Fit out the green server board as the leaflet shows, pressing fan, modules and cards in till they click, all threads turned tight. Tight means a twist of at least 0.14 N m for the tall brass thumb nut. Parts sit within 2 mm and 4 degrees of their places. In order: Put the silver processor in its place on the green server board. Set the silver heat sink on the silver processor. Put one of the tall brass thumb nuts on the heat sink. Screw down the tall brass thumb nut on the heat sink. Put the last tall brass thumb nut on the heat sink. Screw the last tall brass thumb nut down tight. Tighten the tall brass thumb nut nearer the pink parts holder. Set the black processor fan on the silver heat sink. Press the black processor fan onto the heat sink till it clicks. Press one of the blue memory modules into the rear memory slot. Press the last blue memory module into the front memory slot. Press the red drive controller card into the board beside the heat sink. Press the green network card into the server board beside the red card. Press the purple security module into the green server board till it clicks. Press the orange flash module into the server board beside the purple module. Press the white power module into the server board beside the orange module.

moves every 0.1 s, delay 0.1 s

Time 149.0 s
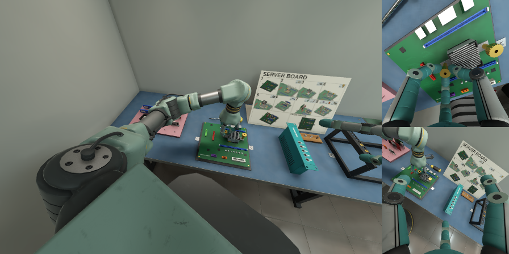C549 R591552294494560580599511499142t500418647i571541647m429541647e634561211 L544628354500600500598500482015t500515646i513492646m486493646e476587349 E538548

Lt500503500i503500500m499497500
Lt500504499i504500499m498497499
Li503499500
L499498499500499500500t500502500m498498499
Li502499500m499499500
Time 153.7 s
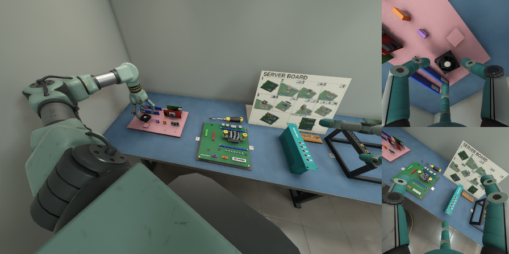C549 R591552294494560580599511499142t500418647i571541647m429541647e635561211 L429628391500600502454501411070t500543647i537479647m463478647e394559329 E538548

hold
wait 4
L501498498
hold
L501498498
hold
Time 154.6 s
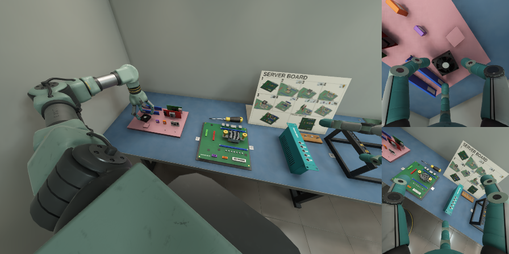C549 R591552294494560580599511499142t500418647i571541647m429541647e635561211 L429630391500600500457500410070t500543647i537479647m463478647e395561330 E538548

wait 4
L500505498
L500512498
L500517498
L499517498
L500514499
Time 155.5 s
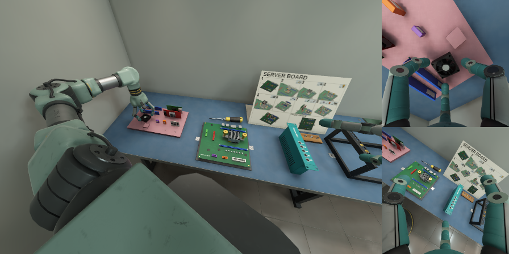C549 R591552294494560580599511499142t500418647i571541647m429541647e635561211 L429633391500600500457500410070t500543647i537479647m463478647e395562330 E538548

L500510498
hold
hold
hold
hold
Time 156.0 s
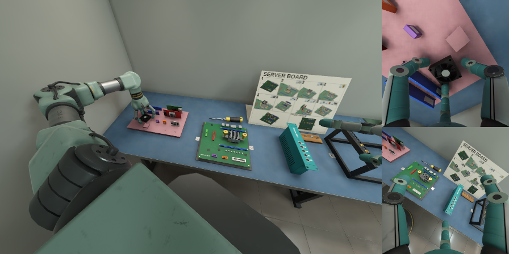C549 R591552294494560580599511499142t500418647i571541647m429541647e635561211 L429637391500600500457500410070t500543647i537479647m463478647e395564331 E538548

Lt500495500i495503500m504503500
hold
Lt500494500m505503500
Lt500494500i495503500m505503500
Lt500494500i495503500m505503500
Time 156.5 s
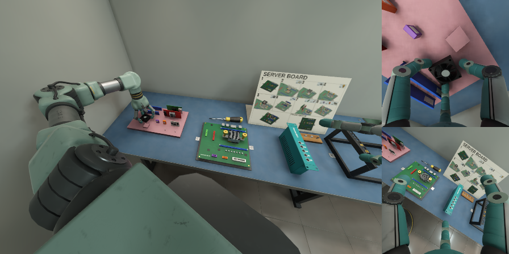C549 R591552294494560580599511499142t500418647i571541647m429541647e635561211 L429637391500600500457500410061t500539647i533481647m466481647e395564331 E538548

Lt500494500i498501500m502501500
L500499499t500494499i500500499m500500499
Lt500497499i495502499m504502499
Lt500494498i489506497m511506497
Lt500492497i483509495m516509495
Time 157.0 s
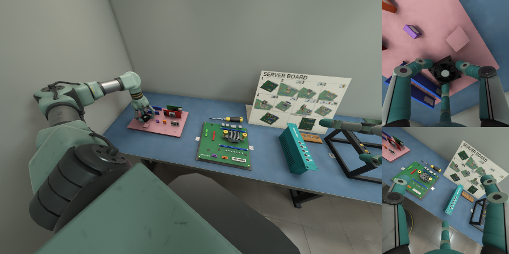C549 R591552294494560580599511499142t500418647i571541647m429541647e635561211 L429637391500600500457500410054t500531647i532482647m468482647e395564331 E538548

Lt500490496i483509494m517509494
Lt500490497
Lm517507495
hold
Li484507495
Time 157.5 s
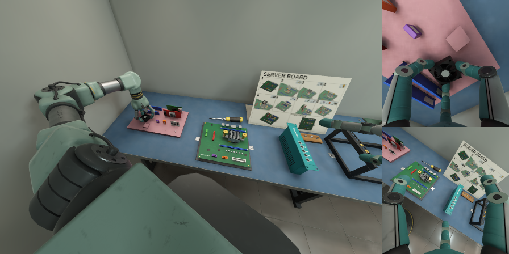C549 R591552294494560580599511499142t500418647i571541647m429541647e635561211 L429638391500600500457500410050t500531646i530484647m469484646e396564331 E538548

hold
L500496498501500500500
L500488498
L503477497503500501500
L513462495506499501500
L525453490510498502500i483506494m517506495
L543454484514498501500
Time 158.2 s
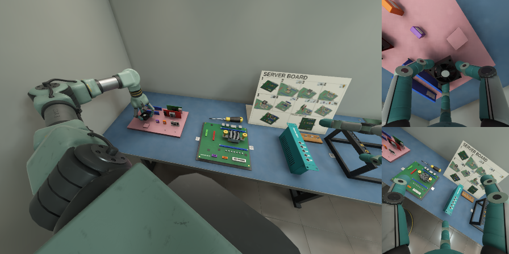C549 R591552294494560580599511499142t500418647i571541647m429541647e635561211 L430632391499600503458502409050t500530646i530484647m469483646e394560330 E538548

L558462478518498501500
L568474475520497499500
L574484474520497496500
L576491474519497493500
L577496474516497491500
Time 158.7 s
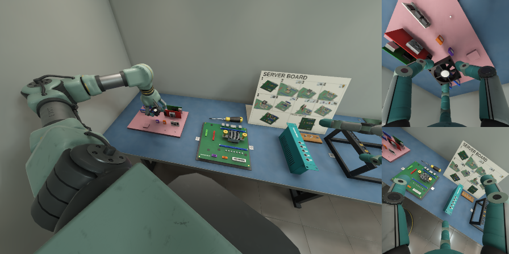C549 R591552294494560580599511499142t500418647i571541647m429541647e635561211 L453618384498596527461524411050t500530646i530483647m469483646e394559330 E538548

L576498474513497489500
L576498474508497488500
L576498474503497488500
L577498475498497489500
L577498475494497491500t500492497i483506495m517505495
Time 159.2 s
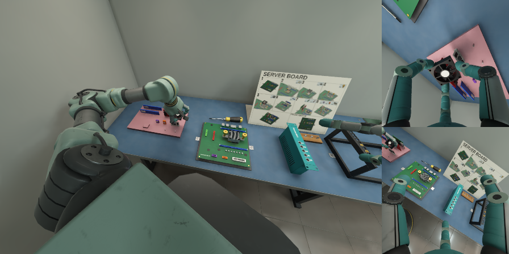C549 R591552294494560580599511499142t500418647i571541647m429541647e635561211 L485617374510590543470544416050t500530646i530483647m469483646e410576340 E538548

L577498476490498493500e575521525
L577497476486498496500e580512523
L577498476483498499500e584503520
L577498477481497503500e588493517
L577500477480497506500e591489511
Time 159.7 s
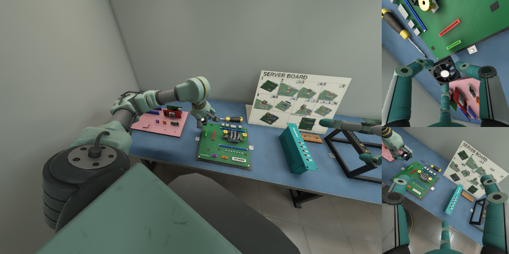C549 R591552294494560580599511499142t500418647i571541647m429541647e635560211 L517617364517594530477533409050t500530646i530483647m470482646e441584350 E538548

L573502478482497508500e590488504
L568505479484498509500i482505494e585490496
L558509481488498508500e574495490
L547513485492499507500e561501486
L532517489495499505500
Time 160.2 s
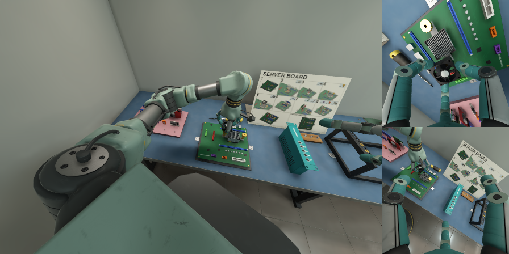C549 R591552294494560580599511499142t500418647i571541647m429541647e634560211 L547619355505600505478506403050t500530646i530483647m470482646e476579352 E538548

L519517493497499503500
L508512496
L502506498
hold
hold
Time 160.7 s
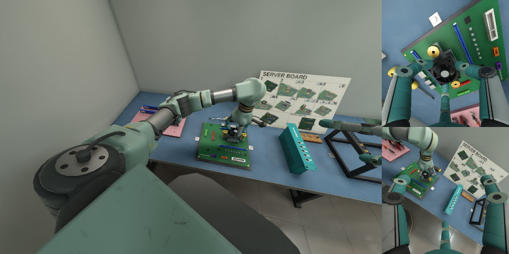C549 R591552294494560580599511499142t500418647i571541647m429541647e634561211 L556626352500600500480500402050t500529646i530482647m470482646e487582348 E538548

Lt500494498
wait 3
L498499501
hold
hold
L498498500
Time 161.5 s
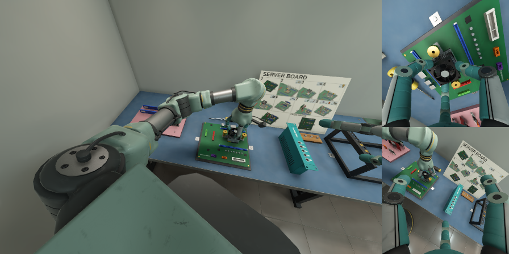C549 R591552294494560580599511499142t500418647i571541647m429541647e634561211 L556626352500600500479500402051t500530646i530483647m470482646e487582348 E538548

hold
Lm518505495
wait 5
L499499499
L498500498
L498500497501500500500
L498500497502500500500t500495499i481505494
hold
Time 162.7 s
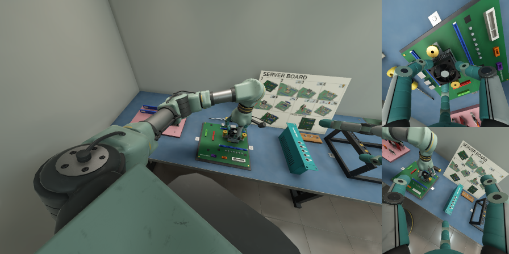C549 R591552294494560580599511499142t500418647i571541647m429541647e634561211 L555626352500600501479501402051t500530646i530483647m470482647e486582348 E538548

hold
L498500499
L498502499
L499503499
L499503499m518504494
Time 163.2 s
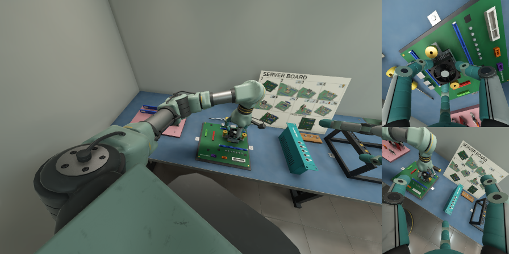C549 R591552294494560580599511499142t500418647i571541647m429541647e634561211 L555627352500600502479502402051t500530646i530482647m470482647e486583348 E538548

L499503499
L499504499
L499504499i481504494
hold
L499499500500500500500
